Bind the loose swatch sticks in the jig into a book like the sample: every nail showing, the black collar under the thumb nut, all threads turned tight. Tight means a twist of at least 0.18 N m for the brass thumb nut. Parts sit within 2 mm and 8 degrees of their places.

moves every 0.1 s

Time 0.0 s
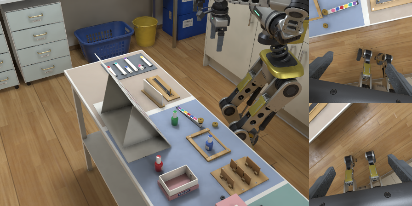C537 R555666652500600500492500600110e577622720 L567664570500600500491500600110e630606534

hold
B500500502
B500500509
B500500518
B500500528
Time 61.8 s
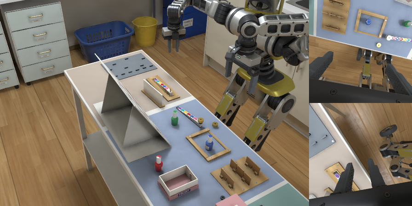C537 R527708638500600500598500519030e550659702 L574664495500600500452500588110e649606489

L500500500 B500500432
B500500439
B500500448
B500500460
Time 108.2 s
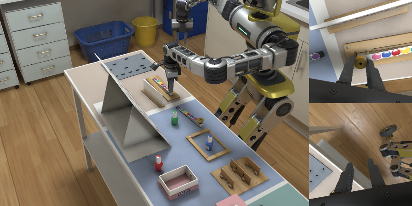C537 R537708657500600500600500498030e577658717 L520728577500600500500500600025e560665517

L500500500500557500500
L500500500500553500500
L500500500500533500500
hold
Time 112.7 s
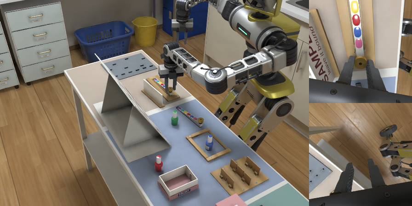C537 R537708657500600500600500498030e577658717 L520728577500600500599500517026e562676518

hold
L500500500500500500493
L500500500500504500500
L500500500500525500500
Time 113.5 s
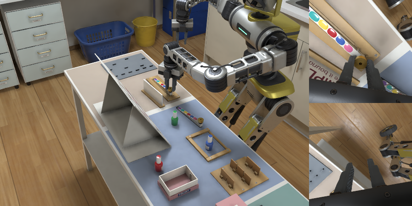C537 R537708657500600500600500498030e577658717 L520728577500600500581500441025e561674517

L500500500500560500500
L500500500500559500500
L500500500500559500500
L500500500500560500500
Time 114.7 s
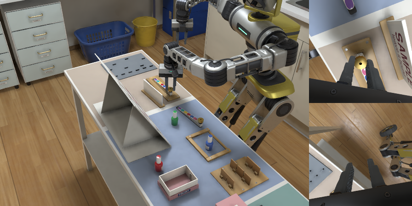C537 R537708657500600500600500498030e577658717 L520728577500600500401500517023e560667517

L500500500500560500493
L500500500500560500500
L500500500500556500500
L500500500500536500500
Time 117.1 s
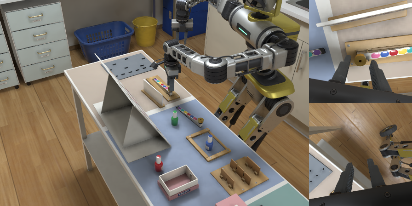C537 R537708657500600500600500498030e577658717 L520724577500600500483500599040e560663516

L500461500
L500457500
L500459500
L500467500
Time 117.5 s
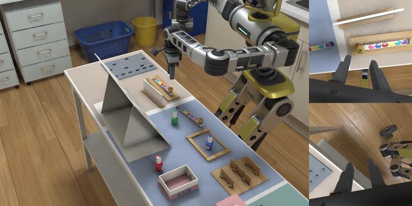C537 R537708657500600500600500498030e577658717 L520707577500600500483500599040e560654516

L500476500
L500488500
hold
hold
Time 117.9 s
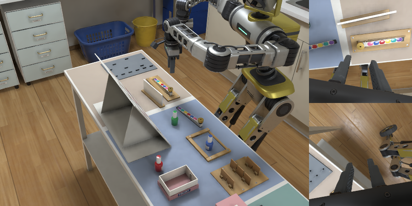C537 R537708657500600500600500498030e577658717 L520700577500600500483500599040e560651516

hold
hold
hold
hold
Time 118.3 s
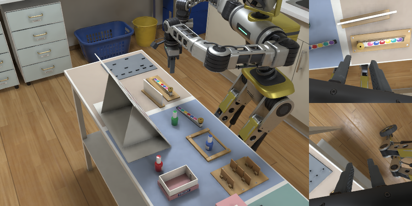C537 R537708657500600500600500498030e577658717 L520700577500600500483500599040e560651516

hold
hold
hold
hold
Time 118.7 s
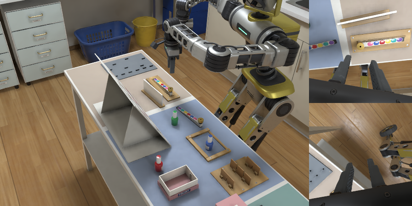C537 R537708657500600500600500498030e577658717 L520700577500600500483500599040e560651516

done
